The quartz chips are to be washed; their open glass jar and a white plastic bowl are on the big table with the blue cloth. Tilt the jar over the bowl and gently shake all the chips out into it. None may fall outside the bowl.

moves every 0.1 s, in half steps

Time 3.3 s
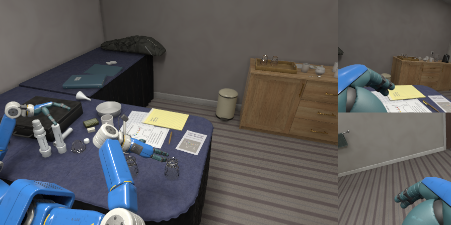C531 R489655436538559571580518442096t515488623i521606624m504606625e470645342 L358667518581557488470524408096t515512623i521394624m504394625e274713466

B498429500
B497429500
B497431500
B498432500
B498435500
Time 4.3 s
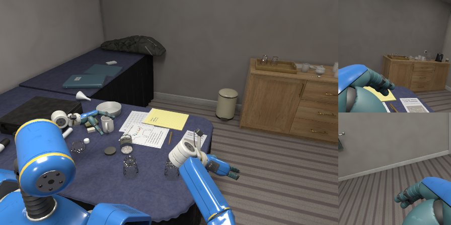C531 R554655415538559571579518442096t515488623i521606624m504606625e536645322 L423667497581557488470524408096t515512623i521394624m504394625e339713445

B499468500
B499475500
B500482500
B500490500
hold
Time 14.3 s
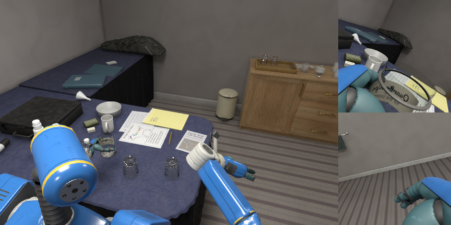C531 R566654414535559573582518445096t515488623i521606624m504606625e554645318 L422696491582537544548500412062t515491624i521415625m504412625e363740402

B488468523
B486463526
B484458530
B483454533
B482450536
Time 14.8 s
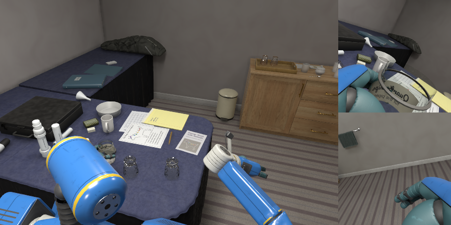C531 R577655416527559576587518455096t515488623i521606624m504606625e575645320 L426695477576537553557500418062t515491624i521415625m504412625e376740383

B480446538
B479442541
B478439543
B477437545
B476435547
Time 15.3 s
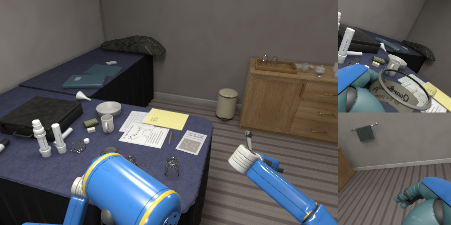C531 R593655422514559579594518470096t515488623i521606624m504606625e605645327 L434695458567537565570500428062t515491624i521415625m504412625e398740358

B477434547
B476432548
B475431549
B475431549
B476431549
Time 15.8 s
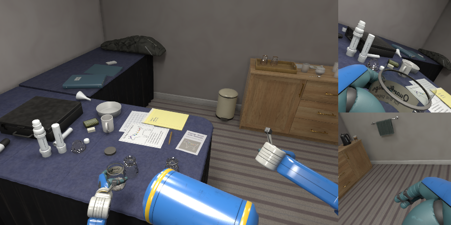C531 R609655432499559581598518488096t515488623i521606624m504606625e638645340 L446695438553537576582500443062t515491624i521415625m504412625e430740333

B476433548
B476433548
B477435547
B478437545
B478440543
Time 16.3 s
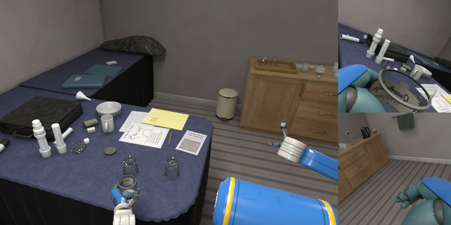C531 R623655445485559579598518505096t515488623i521606624m504606625e667645360 L461695421539537584591500458062t515491624i521415625m504412625e463740315

B479442541
B480446538
B481450536
B483454533
B485458530
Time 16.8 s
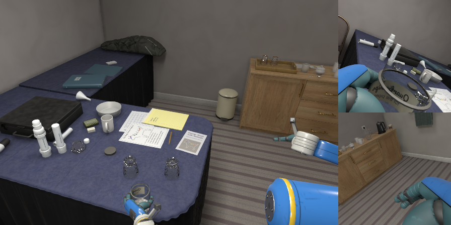C531 R632655456474559576597518519096t515488623i521606624m504606625e688645379 L475695410527537589596500471062t515491624i521415625m504412625e493740304

B486463527
B487468523
B489473519
B492478516
B494484512
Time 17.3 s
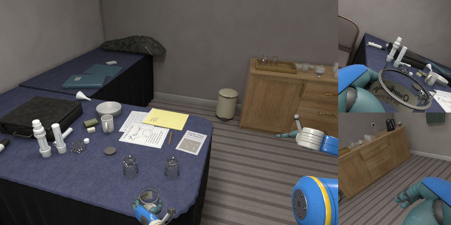C531 R635655462469559574595518526096t515488623i521606624m504606625e699644391 L482695405520537591598500478062t515491624i521415625m504412625e510740300

B496490507
Lt504467494i500520498m500512498 B498495503
B500498501
B501497501
B502493502
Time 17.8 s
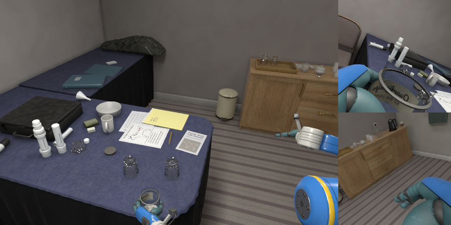C531 R635654464468559574595518527096t515488623i521606624m504606625e700644394 L483696404519537591598500480062t516491624i521416625m504413625e513740300

B503489503
B504486503
B505483504
B505479505
R502498500 B506476506
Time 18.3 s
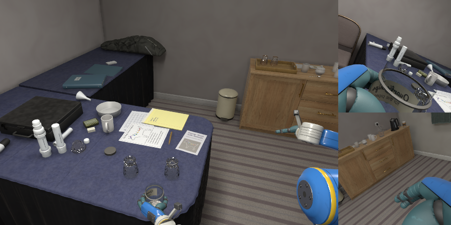C531 R639655472466559573594518529096t515488623i521606624m504606625e705645402 L488696410518537591598500481062t516491624i521416625m504413625e519740306

B507474507
B509471507
B509467508
B510464509
B511462509
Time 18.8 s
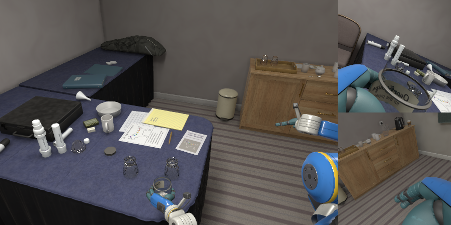C531 R645655488464559572593518531096t515488623i521606624m504606625e713645418 L496696421515537592599500484062t516491624i521416625m504413625e530740318

B512459510
B512456511
B513453511
B514451512
B515448513
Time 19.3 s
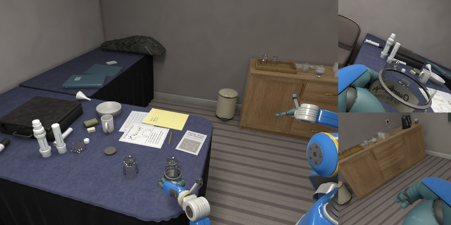C531 R653655510461559571592518535096t515488623i521606624m504606625e723645443 L507695438511537592599500488062t516491624i521416625m504413625e545740335

B515446513
B516444514
B517441515
B518440515
Lt502467494 B518438515
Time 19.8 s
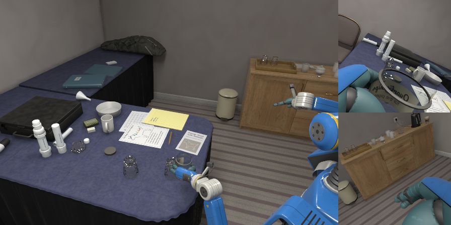C531 R661655539457559568590518540096t515488623i521606624m504606625e735645476 L520695459506537593600500494062t516491624i521416625m504413625e563740358

B518436515
B518434516
B519434517
B520432517
B520431517
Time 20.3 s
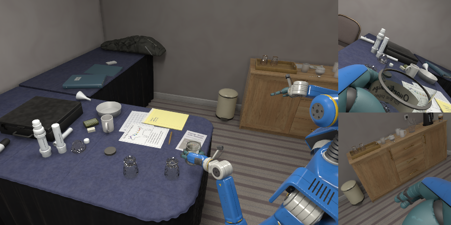C531 R669655570453559566587518545096t515488623i521606624m504606625e747645514 L532695481500537593600500500062t515491624i521416625m504413625e582740386

B520430517
B520430517
B521428518
B521427518
B521427518
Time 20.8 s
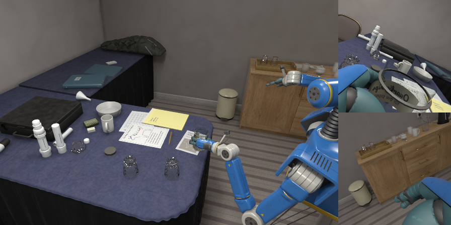C531 R676655611449559562584518552096t515488623i521606624m504606625e757645556 L545695512493537593600500507062t515491624i521416625m504413625e601740417

B521428518
B521428517
B521428517
B521427518
B521427518
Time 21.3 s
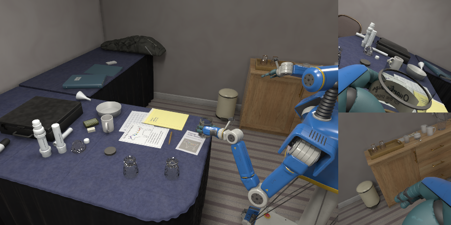C531 R679655649445559559580518557096t515488623i521606624m504606625e764645600 L556695541487537592599500514062t515491624i521416625m504413625e618740451

B521429518
B521429518
B520430517
B520430517
B520432517
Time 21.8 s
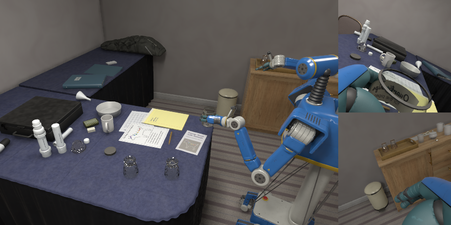C531 R680655686441559555576518563096t515488623i521606624m504606625e768645643 L565695571481537591598500520062t515491624i521416625m504413625e632740484

B519433516
B519435516
B518436516
B518437516
B517439515
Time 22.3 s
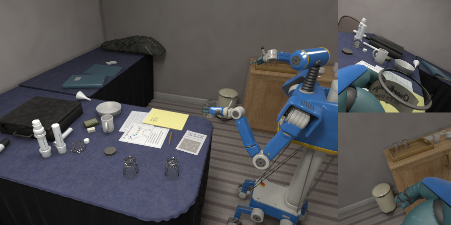C531 R679655716438559551572518567096t515488623i521606624m504606625e769645682 L570695595476537590597500526062t515491624i521416625m504413625e644740515

B517441514
B516443514
B516445513
B515448513
B514450512
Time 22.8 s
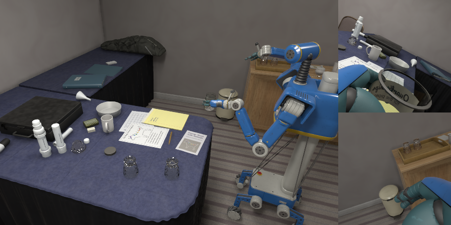C531 R677655749435559548568518571096t515488623i521606624m504606625e768645717 L574695621471537588595500531062t515491624i521416625m504413625e652740543

B514452512
B513455511
B512458510
B511461510
B510463509
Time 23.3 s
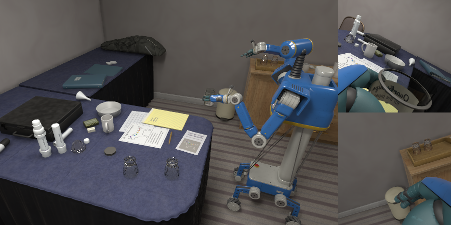C531 R673655771433559545565518573096t515488623i521606624m504606625e766645743 L576695639467537587594500535062t515491624i521416625m504413625e657740565

B509466508
B509469508
B508472507
B507475506
B506479505
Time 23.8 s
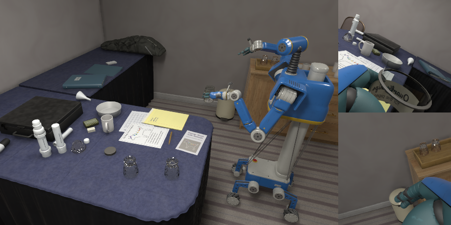C531 R671655785432559543563518575096t515488623i521606624m504606625e764645761 L577695651465537586593500538062t515491624i521416625m504413625e660740580

B505482505
B504485504
B503488503
B502492502
B501495501
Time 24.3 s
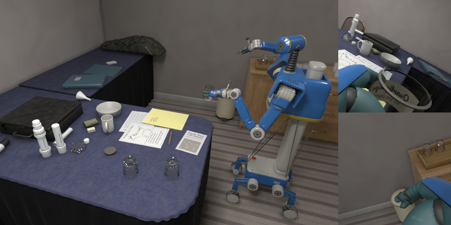C531 R670655792431559542563518576096t515488623i521606624m504606625e763644770 L578695656464537586592500539062t515491624i521416625m504413625e662740587

hold
hold
hold
B501499501
B502497502
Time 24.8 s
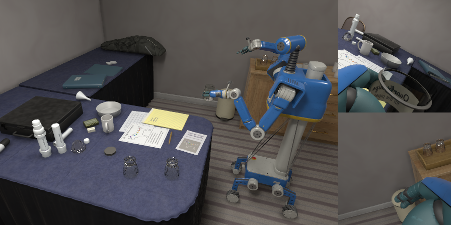C531 R669655791431559542562518576096t515488623i521606624m504606625e763645770 L578695656464537586592500539062t515491624i521416625m504413625e662740588

B504494504
B507492506
B509489507
B511486509
B514483512
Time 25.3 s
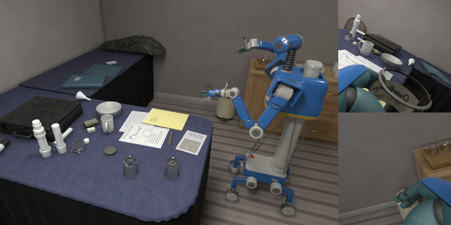C531 R664655796430559541561518577096t515488623i521606624m504606625e758645777 L575696658462537585591500541062t515491624i521416625m504413625e661740592

B516481514
B518479515
B520476517
B522474519
B524471521
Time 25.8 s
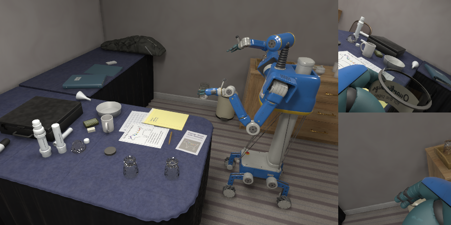C531 R646655807428559536555518581096t515488623i521606624m504606625e743645793 L568695664456537582588500547062t515491624i521416625m504413625e658740603

B526469522
B528467523
B530465525
B532463527
B534460529
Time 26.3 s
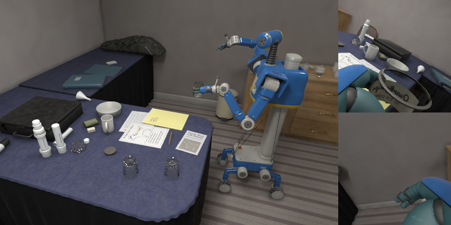C531 R621655822425559529547518586096t515488623i521606624m504606625e720645817 L557695672448537577583500555062t515491624i521416625m504413625e652740619

B535459530
B536457531
B538455532
B540453533
B542452535
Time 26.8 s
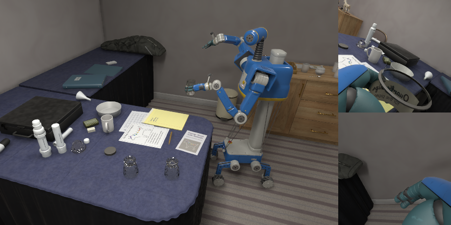C531 R587655837422559519536518591096t515488623i521606624m504606625e686645843 L541695680439537570576500565062t515491624i521416625m504413625e643740639

B542451536
B544449537
B545448537
B546447538
B546446539
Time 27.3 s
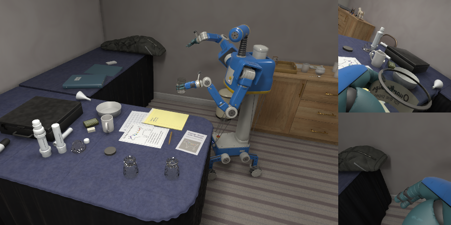C531 R545655849420559508523518596096t515488623i521606624m504606625e643645869 L522695687430537561566500575062t515491624i521416625m504413625e629740660

B547446540
B549445541
B549444541
B549444540
B550443541
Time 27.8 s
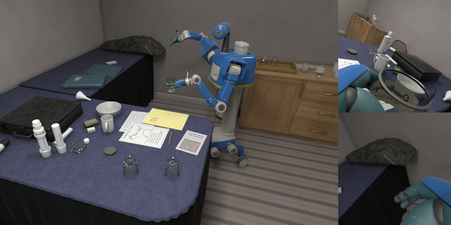C531 R498655855419559495508518598096t515488623i521606624m504606625e592645889 L501695692421537549553500585062t515491624i521416625m504413625e611740681

B550442542
B549443542
B550443542
B550443541
B550443541
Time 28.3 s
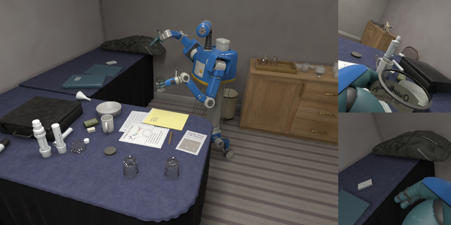C531 R455655854421559484494518598096t515488623i521606624m504606625e537645902 L481695693415537538541500591062t515491624i521416625m504413625e589740700

B549443541
B548444541
B548445541
B547446539
B547446539
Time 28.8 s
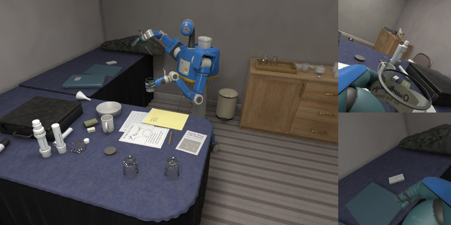C531 R404655845425559471477518596096t515488623i521606624m504606625e482645906 L457695690410537523524500597062t515491624i521416625m504413625e565740715

B546447538
B545448537
B544449537
B543451536
B541452535
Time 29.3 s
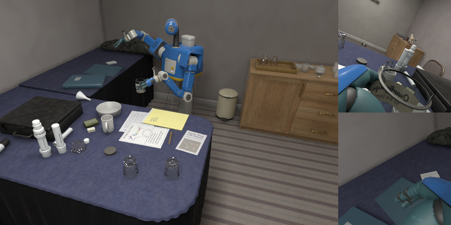C531 R363655831430559460464518591096t515488623i521606624m504606625e432645903 L438695685408537510511500599062t515491624i521416625m504413625e541740724

B540453534
B539455533
B537457531
B535458530
B533461528
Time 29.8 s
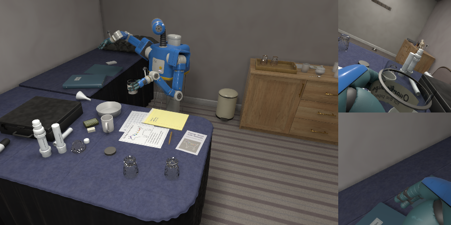C531 R331655814435559452453518586096t515488623i521606624m504606625e389645894 L422696678407537498498500600062t515491624i521416625m504413625e519740730

B532463526
B530464526
B528466524
B526469522
B525472521
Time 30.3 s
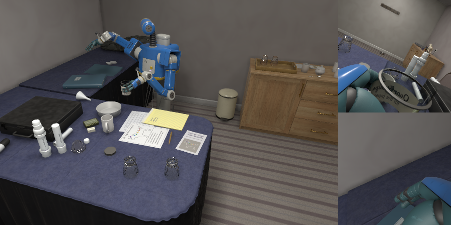C531 R307655799440559446445518582096t515488623i521606624m504606625e357645883 L410695672408537490489500599062t515491624i521416625m504413625e502740733

B522474519
B520476517
B518478515
B516481514
B514483512
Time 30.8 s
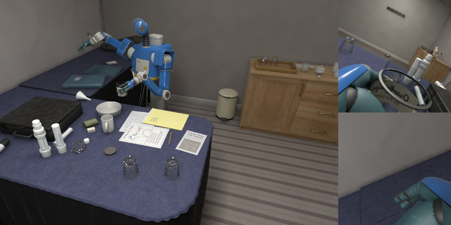C531 R293655787443559443440518578096t515488623i521606624m504606625e336645874 L404695667408537484483500599062t515491624i521416625m504413625e491740733

B511486510
B509489508
B507492506
B505494504
hold
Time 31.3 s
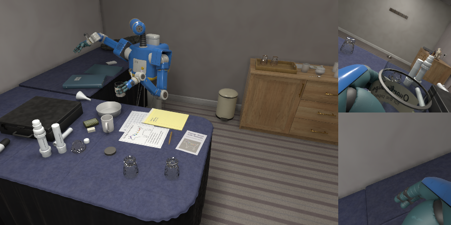C531 R287655782445559441438518577096t515488623i521606624m504606625e327645870 L401696665409537482481500598062t515491624i521416625m504413625e485740733

hold
hold
hold
hold
hold
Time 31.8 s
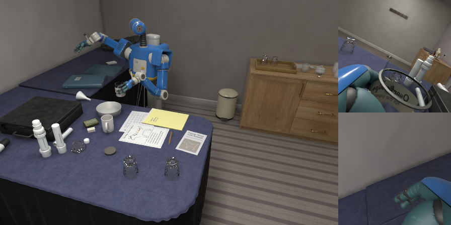C531 R287655783445559441438518577096t515488623i521606624m504606625e327645870 L401695665409537482481500598062t515491624i521416625m504413625e485740734

hold
hold
hold
hold
L502500498498500496500
L500502494494502492500
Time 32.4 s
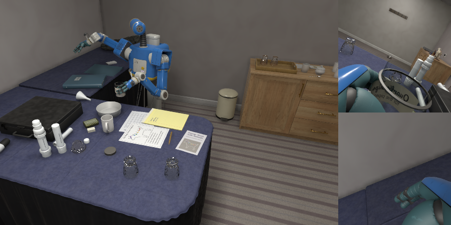C531 R287655783445559441438518577096t515488623i521606624m504606625e327645870 L401696665409538482481501598062t515491624i521416625m504413625e485740733

L498508488490502486500
L495512484487504480500
L493516480483504475500
L493518476479506473500
L493520474477506471500
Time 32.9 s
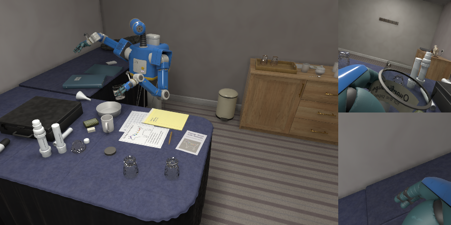C531 R287655783445559441438518577096t515488623i521606624m504606625e327645870 L399701660417552479487518597062t515491624i521416625m504413625e488737728

L491522476477506469500
L491522476479506469500
L491522476479506469500
L491520474477506469500e513476466
L489524474477506469500e511476468
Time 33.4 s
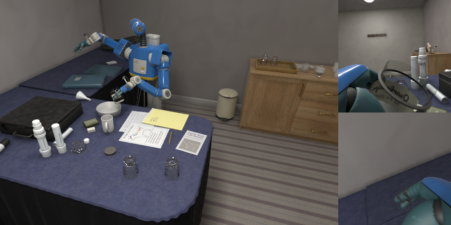C531 R287655783445559441438518577096t515488623i521606624m504606625e327645870 L397707654431567472498536593062t515491624i521416625m504413625e492732721

L489522474477506469500e507478470
L491522476479506469500e503480474
L491520478479506469500e503480474
L493520482477506469500e505478474
L495516486479508469500
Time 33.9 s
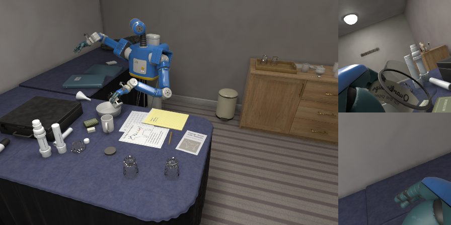C531 R287655783445559441438518577096t515488623i521606624m504606625e327645870 L394714647451577460516553583062t515491624i521416625m504413625e493727714

L498514490479510469500
L498510494481512469500
L500508496481512469500
L500506498481512469500
L496504498481512469500
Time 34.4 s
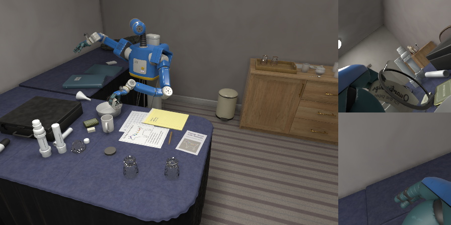C531 R287655783445559441438518577096t515488623i521606624m504606625e327645870 L394718645468581451540558571062t515491624i521416625m504413625e495722708

L496502498481512469500
L494500500481512469500
L494500502481510469500
L492498502481510469500
L492500502483512469500e495470476
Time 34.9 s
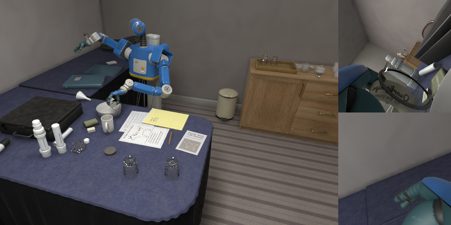C531 R287655783445559441438518577096t515488623i521606624m504606625e327645870 L392719644485578440561555557062t516491624i521416625m504413625e495716703

L492498502483512471500e495470476
L492498504483510473500e493474480
L492498504485510475500
L492496506485510475500
L492498506487508476500t502465493i499522497m500513498
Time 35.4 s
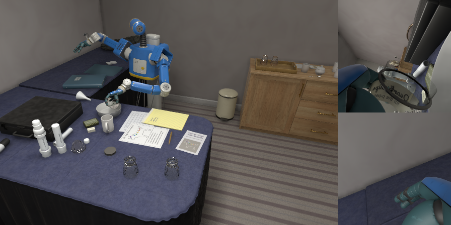C531 R287655783445559441438518577096t515488623i521606624m504606625e327645870 L390719645497572430578545543062t516491624i521416625m504413625e493710698

L492496506487508478500
L494496504489508480500
L500492496489508482500
L504490488489506482500
L498494500489506482500
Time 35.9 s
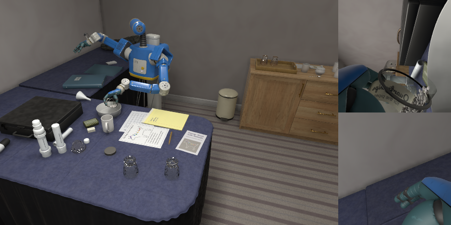C531 R287655783445559441438518577096t515488623i521606624m504606625e327645870 L389718644504564423587535534061t516491624i521416625m504413625e491706695

L489500514489506482500
L488496512489506482500
L496488498489506482500
L496494502489508482500
L491502514489508484500
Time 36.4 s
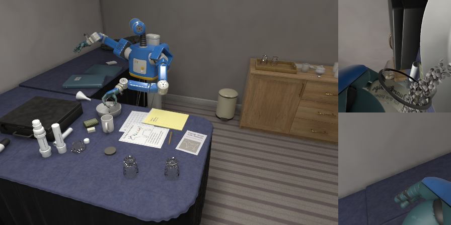C531 R287655783445559441438518577096t515488623i521606624m504606625e327645870 L387718645509557418593525527061t516491624i521416625m504413625e489703693

L490498512489506484500
L496488500489506482500
L494490504489506482500
L491502514489506482500
L492498510489506482500
